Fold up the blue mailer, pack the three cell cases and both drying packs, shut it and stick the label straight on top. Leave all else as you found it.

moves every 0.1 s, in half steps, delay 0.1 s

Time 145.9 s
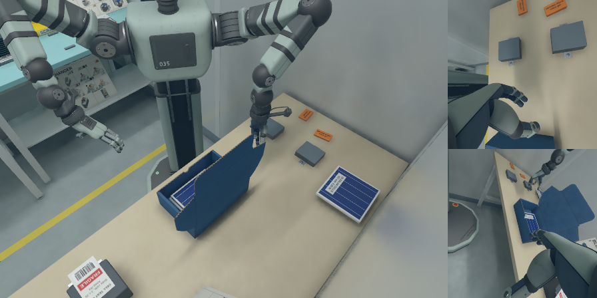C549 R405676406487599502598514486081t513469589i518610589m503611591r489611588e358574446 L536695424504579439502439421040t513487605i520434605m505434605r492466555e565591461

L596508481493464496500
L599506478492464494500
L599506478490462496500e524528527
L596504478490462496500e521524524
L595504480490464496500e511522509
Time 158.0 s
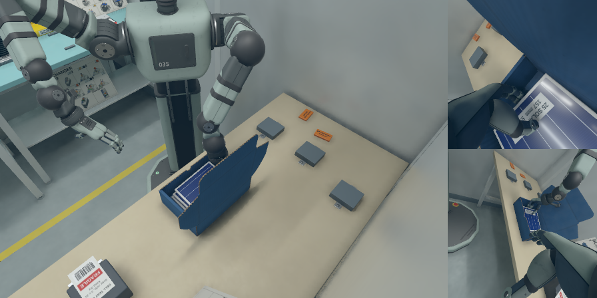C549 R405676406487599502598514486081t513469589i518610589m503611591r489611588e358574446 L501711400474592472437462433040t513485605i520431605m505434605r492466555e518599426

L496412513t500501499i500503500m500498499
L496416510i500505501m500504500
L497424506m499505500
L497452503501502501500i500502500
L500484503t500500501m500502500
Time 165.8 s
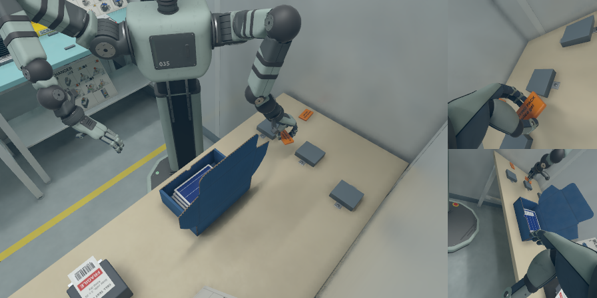C549 R405676406486599502598514486081t513469589i518610589m503611591r489611588e358574446 L559702442502600498405501468035t514482604i519434605m505435605r492464547e537589436

L406482444500534500500
L407482443501534501500
L407482443501532501500
L409482441500532500500e435490502
L411484438501534499500e442496504
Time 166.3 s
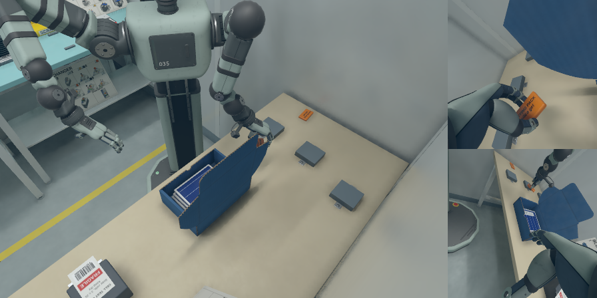C549 R405676406487599502598514486081t513469589i518610589m503611591r489611588e358574446 L533697426501600499400501500035t514482604i520434605m505435605r492464547e514585433

L414486436501534499500e449500502
L414490433500534500500e462510495
L416496431500534500500e476524487
L423518436501532501500e482544479
L430546446500532503500e490568467
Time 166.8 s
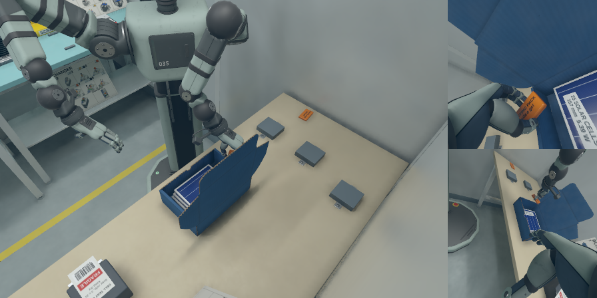C549 R405676406487599502598514486081t513469589i518610589m503611591r489611588e358574446 L509694407502600499405502531035t514482604i520434605m505435605r492464547e502587432

L451548464499526504500t501482496i499509499e497564472
L479526484e502538484
hold
hold
L501498504t501484496m500508498
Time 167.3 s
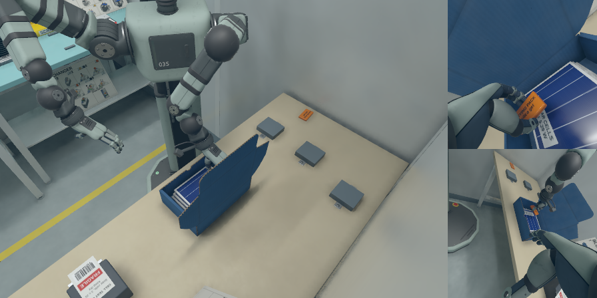C549 R405676406487599502598514486081t513469589i518610589m503611591r489611588e358574446 L497702398500600500412500548035t514482604i520434605m505435605r492464547e501598427

Li499508499
Lt501485496m500507498
L504500501
hold
Lt501483496i500509499m500508499
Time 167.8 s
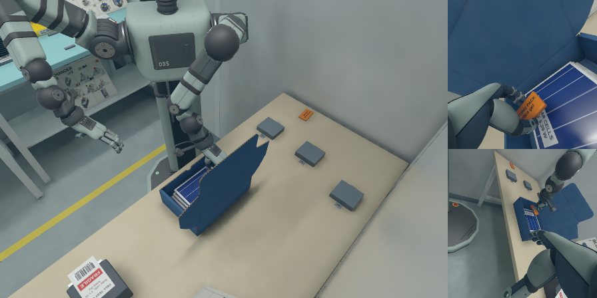C549 R405676406487599502598514486081t513469589i518610589m503611591r489611588e358574446 L498702398500600500412500548035t514482604i519434605m505435605r492464547e501598427

L501498504t501481495i500510498m500509498
hold
L501502501
L503524503t501482495i499509499
L503546503e499548484
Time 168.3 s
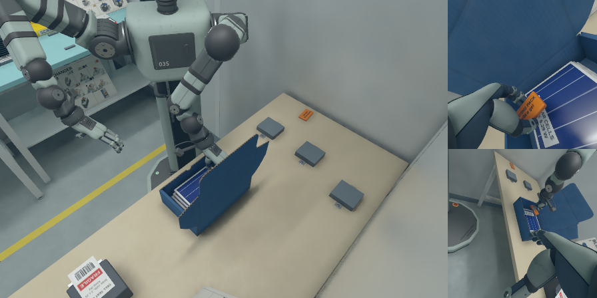C549 R405676406487599502598514486081t513469589i518610589m503611591r489611588e358574446 L498703399500600500412500548035t514482604i520434605m505435605r492464547e501598427

L503556503e504562482
L503554503501500499500t501487497i499507499m500507498e500558486
L501532504t500496500i500502500m500502500e496536493
Lt500501500i501500500m500499500
L501506504i500499500
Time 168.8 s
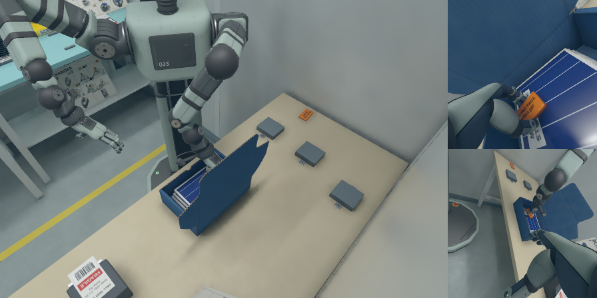C549 R405676406487599502598514486081t513469589i518610589m503611591r489611588e358574446 L498714399501600500412500548035t514483604i519434605m505435605r492464547e501610423

Lt500501500i500499500m500499500
Lt500501500i500499500m500499500
Lt500503500i500497500m500496500
Lt500510500i500492500m500492500r500501502
Lt499514501i500490500m500490501r500502505
Lt499514500i500490499m500491500r500502505
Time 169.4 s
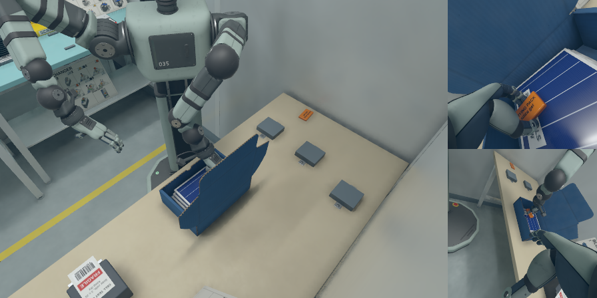C549 R405676406487599502598514486081t513469589i518610589m503611591r489611588e358574446 L498714399501600500412500548039t514484604i520432605m505432605r492464547e501610423

Lt498512500i500496500r500501505
Lt499510499i500502500m500496500r500500504
L499498504t499503500m500499501
L499468504t500497500i500502500m500501501
L501432504t501485500i500505500m500507500r500500499
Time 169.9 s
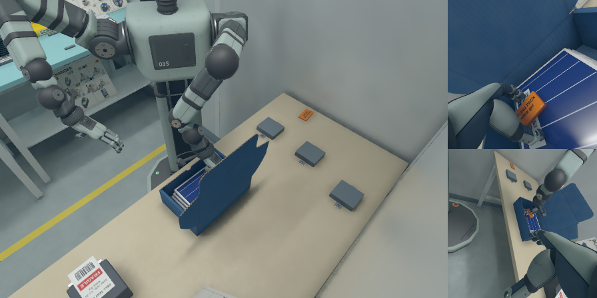C549 R405676406487599502598514486081t513469589i518610589m503611591r489611588e358574446 L498714399500600500412500548063t512500604i520424605m505423605r492466555e501610423

L503412503499500501500t501477499i499509501m500511499r500500497
L501416504t500501500i500502500m500501500r500500501
L500448503t500507500m500499500
Lt500510500m500497500
Lt500504500m500499500
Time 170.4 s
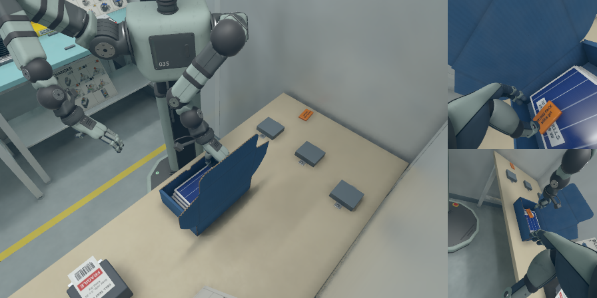C549 R405676406487599502598514486081t513469589i518610589m503611591r489611588e358574446 L498696399500600500412500548048t513490605i520429605m505428605r492466555e504595428

L501500501i500499500
L507498507
L532496533503502500500
L559496560504502501500e540476509
L573496571506502500500e542468514
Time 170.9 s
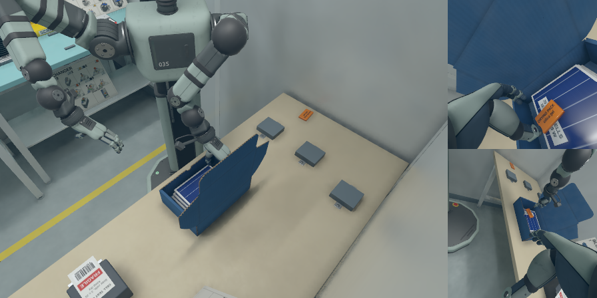C549 R405676406487599502598513486081t513469589i518610589m503611591r489611588e358574446 L500696401500600501412500548054t513494605i520428605m505428605r492466556e507594428

L577496573506504500500e547472516
L577496570506504500500
L580496564506504500500
L586494550506506500500
L592492533503510500500
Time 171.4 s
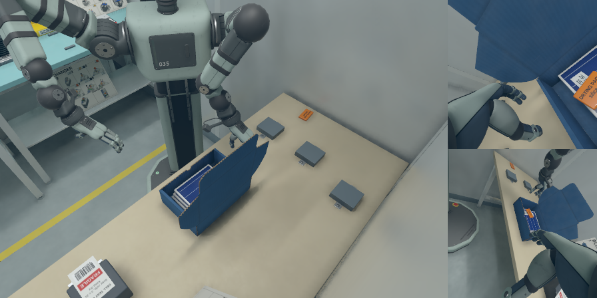C549 R405676406487599502598514486081t513469589i518610589m503611591r489611588e358574446 L519695419500600506414497551054t513494605i520428605m505428605r492466556e521587433

L598490508500514500500
L599488487497520500500e627496569
L598484471494522500500e632502589
L595482463493524499500
L592482460492526500500
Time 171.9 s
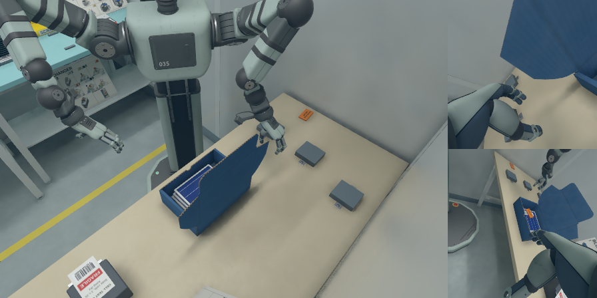C549 R405676406487599502598513486081t513469589i518610589m503611591r489611588e358574446 L546692421500600506423496563054t513494605i520428605m505428605r492466556e551584449

L585484461492524500500
L551490478494516500500
L518496493
hold
L496498501
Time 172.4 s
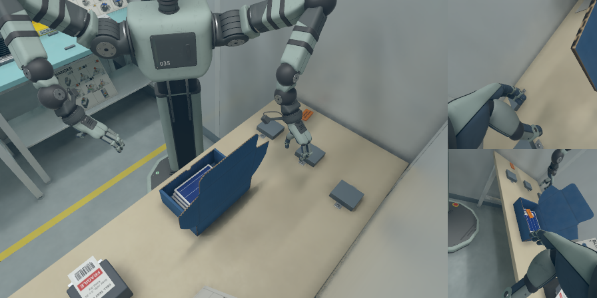C549 R405676406486599502598514486081t513469589i518610589m503611591r489611588e358574446 L563689413499600500434500575054t513494605i520427605m505428605r492466556e569589470

hold
hold
L500498503
L499498504
L497498503
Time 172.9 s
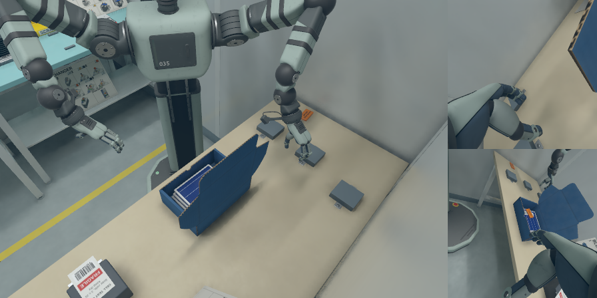C549 R405676406487599502598514486081t513469589i518610589m503611591r489611588e358574446 L563689413500600500434500575054t513494605i520428605m505428605r492466556e569589470

hold
hold
hold
B500498503
B501491513
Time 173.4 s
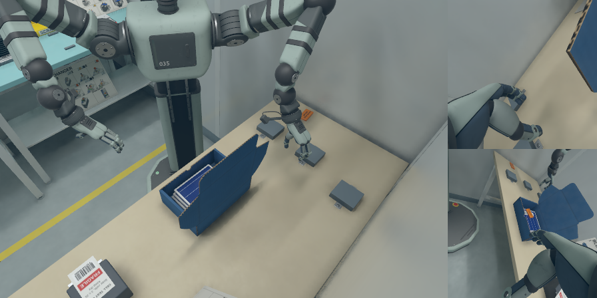C549 R405676406486599502598514486081t513469589i518610589m503611591r489611588e358574446 L563689413500600500434500575054t513494605i520428605m505428605r492466556e569588470

B502482526
B503474540
B504467551
B505460561
B506455568
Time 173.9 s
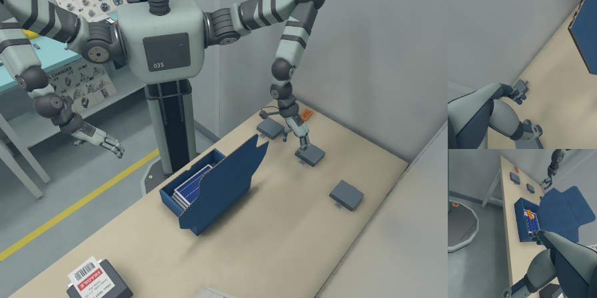C549 R406676398486599500599514498081t513469589i518610589m503611591r489611588e355574431 L562689422500600500426500567054t513494605i520427605m505428605r492466556e562588480

B507452573
B507452574
B507454571
B507456567
B506460561
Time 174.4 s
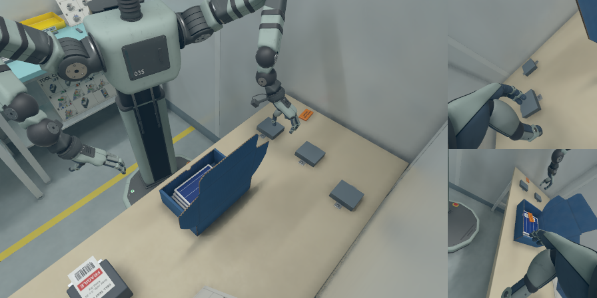C549 R411676380487599497597514522081t513469589i518610589m503611591r489611588e354574397 L557689442500600500412500547054t513494605i520428605m505428605r492466556e540588499

B504466552
B503474540
B502482527
B501492513
hold
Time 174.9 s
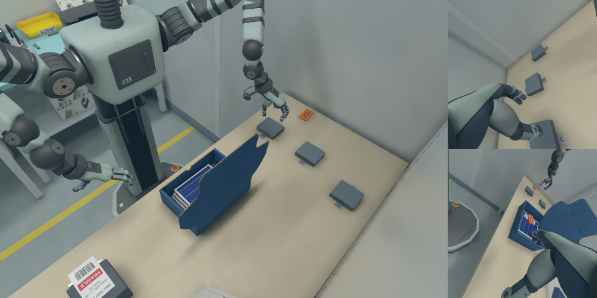C549 R419676366488599495590513541081t513469589i518610589m503611591r489611588e358574375 L548688456500600500404500528054t513494605i520428605m505428605r492466556e523589508

hold
hold
hold
hold
L527510527500506500500t500501500i500499500m500499500
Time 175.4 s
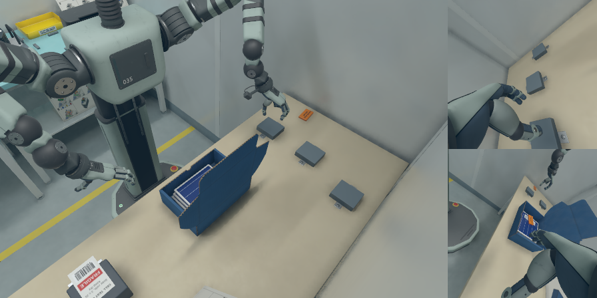C549 R420676366488599494590514542081t513469589i518610589m503611591r489611588e359574374 L549689457500600500404500528054t513494605i520428605m505428605r492466556e523588509

L558524556500512500500
L569530570500514500500t500501500i500499500m500499500
L567530571500514500500t500502500i500499500m500498500
L565528566500516500500i500499500
L563528561501516499500i500498500
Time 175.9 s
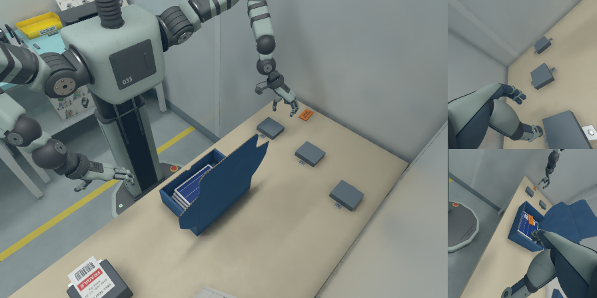C549 R420676366488599494590514542081t513469589i518610589m503611591r489611588e359574374 L562694470499600500407499537056t513495605i520426605m505426605r492466556e522598528

L565526563500514497500t500501500e493536535
L566526564500514497500t500502500m500499500e497536525
L565528566500514500500i500499500e501538516
L565528566500514500500i500499500m500498500
L565528566501514499500i500499500
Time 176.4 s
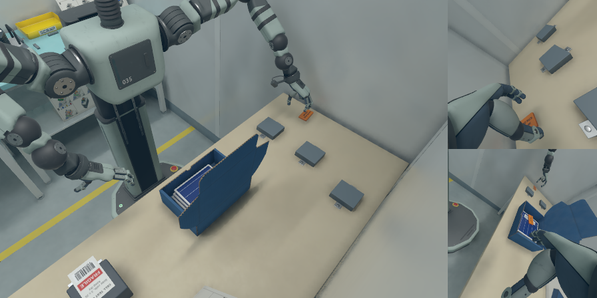C549 R420676366488599494590514542081t513469589i518610589m503611591r489611588e359574374 L581702487500600500413500549060t513497605i520425605m505425605r492466556e520608537

L560524561501514499500
L535512538
hold
L497496500
hold
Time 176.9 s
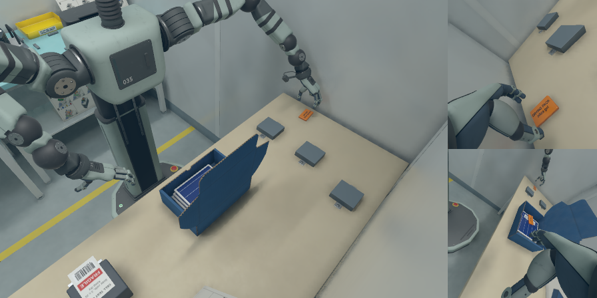C549 R420676366487599494590514542081t513469589i518610589m503611591r489611588e359574374 L593708499499600500418500557061t513498605i520424605m505423605r492466556e522615535

L497500500
L501516493t500499500i500501500m500501500
L506534486i500502500m500502500
L506544486t500497500
L504544487500500497500t500491500i500504500m500504500r500500498
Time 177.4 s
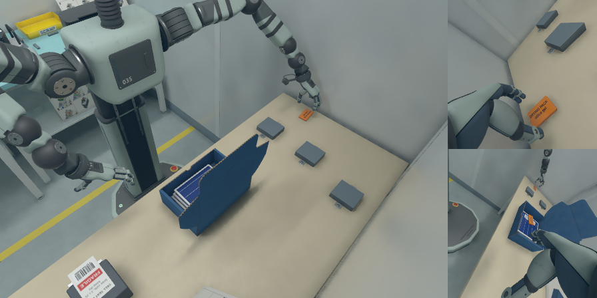C549 R420676366488599494590514542081t513469589i518610589m503611591r489611588e359574374 L594712497499600500418499557060t513497605i520425605m505424605r492466556e524617532

L500544492t499500500i500501500m500501500r500501500
L499542496t500501500m500501500
L499526499499498499500r500500501
hold
hold
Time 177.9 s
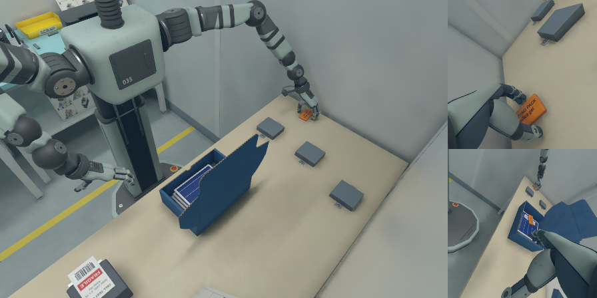C549 R420676366488599494590514542081t513469589i518610589m503611591r489611588e359574374 L595723495500600500418500557056t512495605i520427605m505426605r492467556e528624525

hold
Lt501499500i500502500m500502500
Lt501497500m500501500
Lt501489500i500505500m500505500r500500498
Lt502480499i499509500m500509499
Lt502480498i499508500r500500497
Lt501481497i500509499m500508499
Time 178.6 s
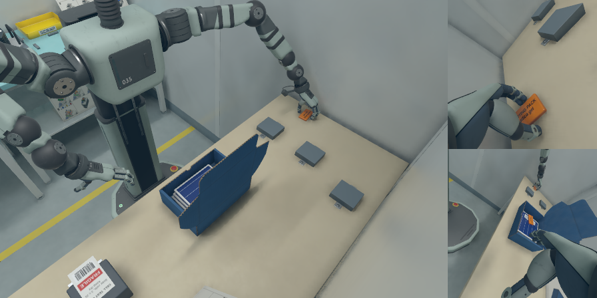C549 R419676366488599494590514542081t513469589i518610589m503611591r489611588e359574374 L594723495500600500418500557045t512490605i520432605m505432605r492466554e528624524

Lt500507500i501496500m500497501r500500502
Lt499509500m500496501
Lt499510500i500495500
Lt500509500i500498500m500499500
Lt500502501i500502500m500502500
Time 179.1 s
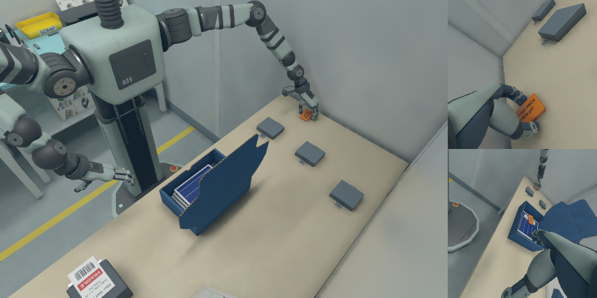C549 R420676366488599494590514542081t513469589i518610589m503611591r489611588e359574374 L595723494500600500418501557044t512488604i520431605m505431605r492466555e528624524

Lt500494500
Lt501485499i499506500m500506499r500500498
Lt501477496i499509499m500509498
Lt500500501i501500500m500500501r500500501
Lt500499500i500502500m500502500r500500501
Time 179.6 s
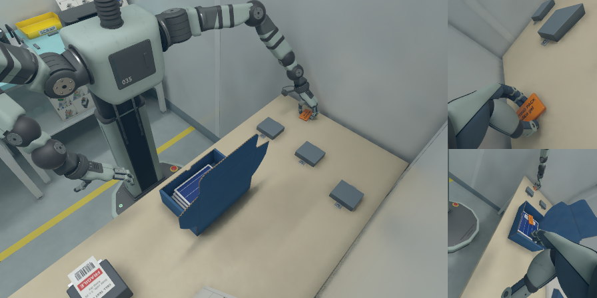C549 R419676366488599494590514542081t513469589i518610589m503611591r489611588e359574374 L594723495500600500417500556036t513484604i519435605m505435605r492466554e528624525

Lt500493499i500505499m500505499r500500499
Lt501488498i499507499m500507498
Lt502481496i499509499m500509498r500500497
Lt502478495i499510499m499510498
Lt502477494i499511498m499511497r500500498
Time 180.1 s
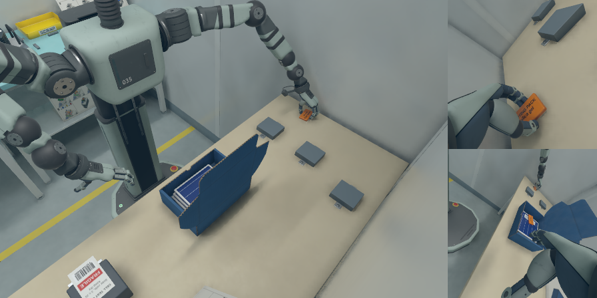C549 R419676366488599494590514542081t513469589i518610589m503611591r489611588e359574374 L594723495500600500418500557035t513484604i520436605m506436605r492466553e528624524

Lr500500498
L499490501t502479495m500510497r500500498
L499470501t502481496i499509499m500509498r500500498
L497452500t501483496m500508498r500500498
L494446500t501484497i500507499m500507498r500499498
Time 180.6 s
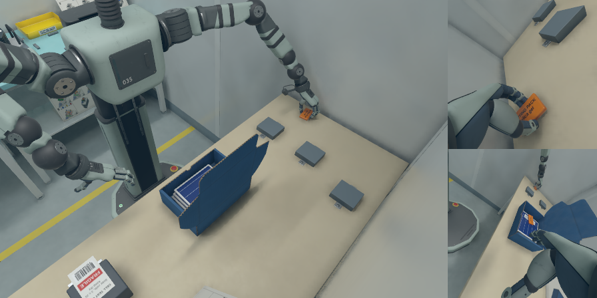C549 R420676366487599494590514542081t513469589i518610589m503611591r489611588e359574374 L595720495500600500417500557035t513484604i520437605m505436605r492466550e527622526

L478454483500502500500t501486498
L448468453500504500500t501488498i500506499m500506499e486476525
L428478433500504500500t501489498i499505499m500505499r500499499e487480521
L423482427501504501500e493484510
L423480424501504501500t501490498e499480496
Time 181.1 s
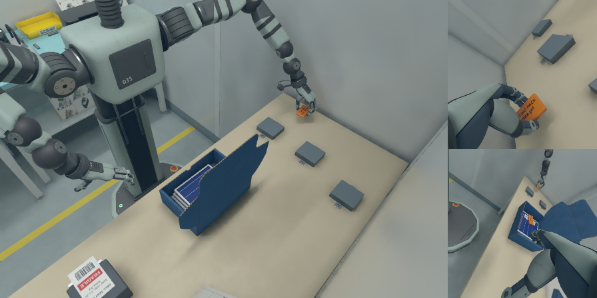C549 R420676366487599494590514542081t513469589i518610589m503611591r489611588e359574374 L586710486501600500419501558036t513484605i520437606m506436605r492465548e523615533

L423480427500504500500t501488498
L423482427500504500500t501486497i500506499m499506498
L423480427499504501500t501485497i500507499m499507498
L423482427499506501500
L424482429t501485497
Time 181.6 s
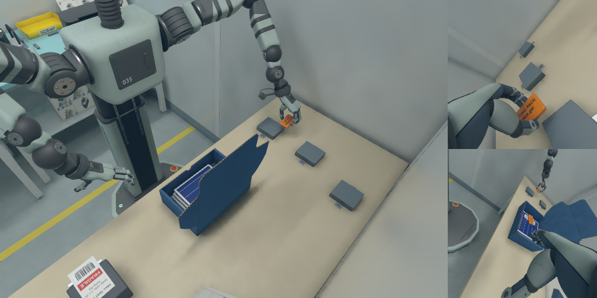C549 R420676366488599494590514542081t513469589i518610589m503611591r489611588e359574374 L565706466500600500421500561035t513484604i520436605m505436605r492464547e524609529

L426482430500504500500e515476444
L424480429500506500500
L423480427
L423482427500504500500
L423482427500504500500
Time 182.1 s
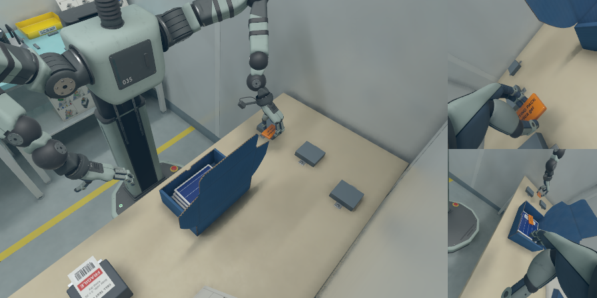C549 R420676366488599494590514542081t513469589i518610589m503611591r489611588e359574374 L545701446501600500423500564035t513484604i520436605m505436605r492464547e528601512

L424482429499504501500
L423482427499504501500
L423482427499504499500e473482387
L423484427500504500500
L423486427500504500500
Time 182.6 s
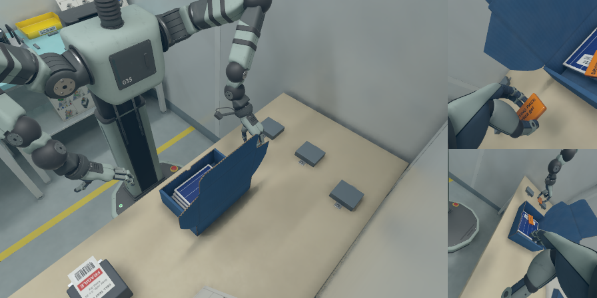C549 R420676366488599494590514542081t513469589i518610589m503611591r489611588e359574374 L525697426501600500426501567035t513484604i520436605m505436605r492464547e525594482

L423490427500504500500
L423496430500504500500
L423504430500504500500
L426510430499504501500e445522422
L427516432499504501500e450532432
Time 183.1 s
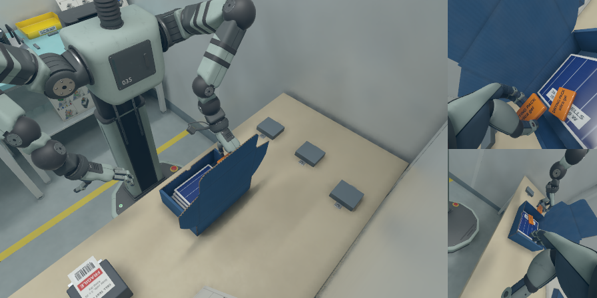C549 R419676366488599494590514542081t513469589i518610589m503611591r489611588e359574374 L504696406501600501429500570035t513484604i520436605m505436605r492464547e510593454

L428520433499504501500
L427522432500506500500
L426522430
L442516450499504501500
L473508479
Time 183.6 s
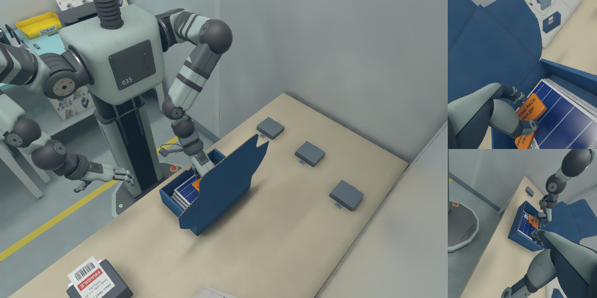C549 R419676366488599494590514542081t513469589i518610589m503611591r489611588e359574374 L486701388500600501432500573035t513484604i520436605m505436605r492464547e494601436

hold
L501498504499500499500
hold
L499498501
L500510500
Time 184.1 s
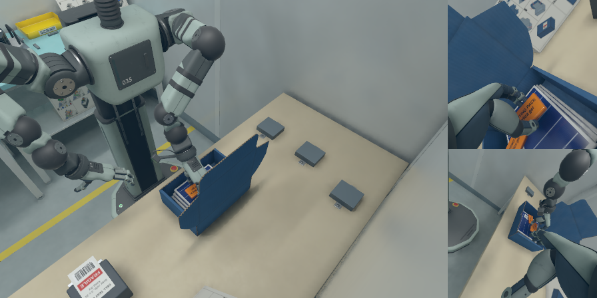C549 R420676366488599494590514542081t513469589i518610589m503611591r489611588e359574374 L481703383500600500432500574035t513484604i520436605m505436605r492464547e491603434

L503534500
L503550500t500485497i499507499m501507499e507550490
L503556500e513560493
L501544501t500493499i500504499m500503499e513548499
L500520503t501500500i501500500m499500500
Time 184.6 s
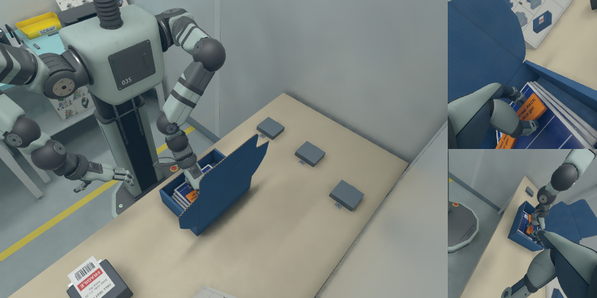C549 R419676366488599494590513542081t513469589i518610589m503611591r489611588e359574374 L480711382500600500433500574035t513484604i520436605m506436605r492464547e492612432

Lt501500500i500499500
Lt501501500m499499500
Li500499500
Lt501502500i500499500m500499500
Lt501506500i500495500m500495500
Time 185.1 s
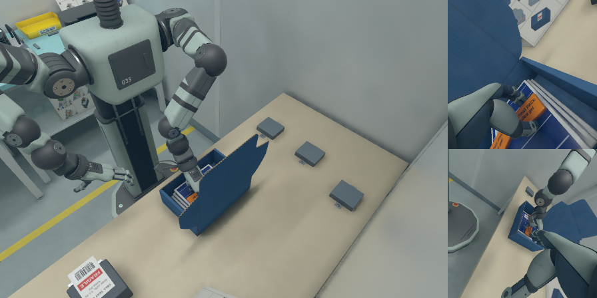C549 R419676366488599494590514542081t513469589i518610589m503611591r489611588e359574374 L481714382500600500433501574038t512485604i520435605m505434605r492464547e493615432

Lt501511500i500493500m500491500r500501504
Lt501512500m500490499
Lt500511500m501492499r500501505
Lt500508500m501497500r500501505
Lm500503501
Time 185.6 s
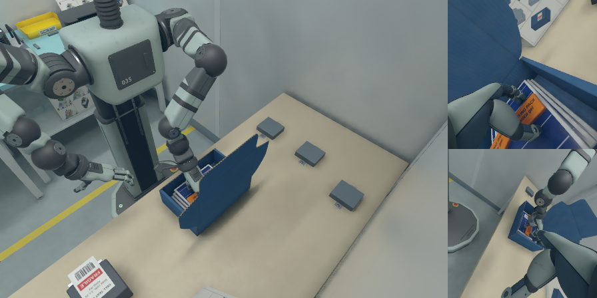C549 R419676366488599494590514542081t513469589i518610589m503611591r489611588e359574374 L481714382500600500433500574056t513495604i520428605m505424605r492466551e493615432

L499482504
L499448504500502500500t500499500i500501500m500501500
L500418503t500486500i499505500m500503499r500500499
L499412504t500477499i499509500m500507499r500500498
L500430503t499499500i500499500m500501500r500500501
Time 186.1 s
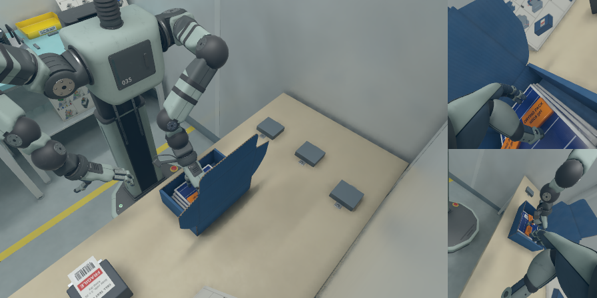C549 R419676366488599494590514542081t513469589i518610589m503611591r489611588e359574374 L481707382500600500433500574058t513498604i520428605m505426605r492466555e493607434

L500466503t500506500m500500501
Lt500510500m500497501
hold
Li500499500m500499500
hold
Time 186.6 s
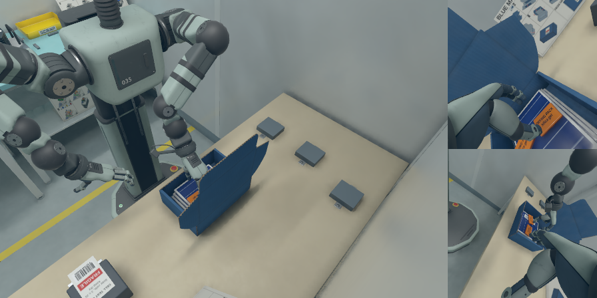C549 R419676366488599494590514542081t513469589i518610589m503611591r489611588e359574374 L481696382500600500433500574053t513493604i520428605m505428606r492466556e494601436

hold
L501498504
hold
hold
hold
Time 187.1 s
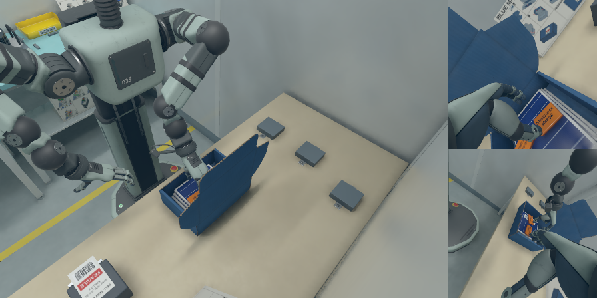C549 R419676366488599494590514542081t513469589i518610589m503611591r489611588e359574374 L481696382500600500433500574054t513494604i520428605m505427605r492466556e494601437

Lt500501501i500497500
Lt500510500i500488498m500493499r500500505
Lt500522496i499479494m499482496r498492525
L500500503t499529490i498472489m499473492r496460540
Lt499526486i498475487m498470487r494431528
Lt499516488i499483490r499438508
